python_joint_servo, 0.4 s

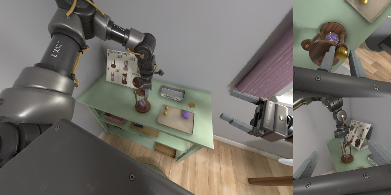R joints 33 45 -7 137 -54 10 -99, 426 -134 1184, 25 97 -7, 97 -24 8, 110. L joints 117 27 -125 109 -61 16 -71, 509 224 1004, 0 0 -100, -87 -50 0, 32. Torso joints 757. Camera 120 34 1450, 59 29 -75, 44 -90 0
right.servo_j([0.570, 0.789, -0.115, 2.399, -0.937, 0.178, -1.725])
right.gripper.move(0.110)
left.servo_j([2.045, 0.464, -2.189, 1.902, -1.071, 0.275, -1.248])
left.gripper.move(0.032)
torso.move(0.757)

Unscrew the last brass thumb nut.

right.servo_j([0.568, 0.787, -0.116, 2.398, -0.937, 0.176, -1.729])
left.servo_j([2.045, 0.466, -2.194, 1.901, -1.064, 0.271, -2.183])
torso.move(0.758)
